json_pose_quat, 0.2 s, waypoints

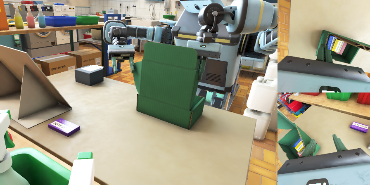R 643 -183 175, 58 59 -57, 71 -71 -1, 59. L 584 102 194, 17 1 -99, 5 -100 0, 2. Base. Camera 1285 276 415, -79 -47 -39, -53 85 5
{"right": {"position": [0.643, -0.183, 0.175], "rotation": [0.183, -0.818, -0.338, -0.429], "gripper": 0.059}, "left": {"position": [0.584, 0.102, 0.194], "rotation": [0.003, -0.996, -0.025, -0.084], "gripper": 0.002}, "base": [0.000, 0.000, 0.000]}

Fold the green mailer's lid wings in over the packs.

{"right": {"position": [0.628, -0.169, 0.175], "rotation": [0.203, -0.801, -0.376, -0.419]}, "left": {"position": [0.584, 0.099, 0.193], "rotation": [0.006, -0.996, -0.046, -0.080], "gripper": 0.000}}
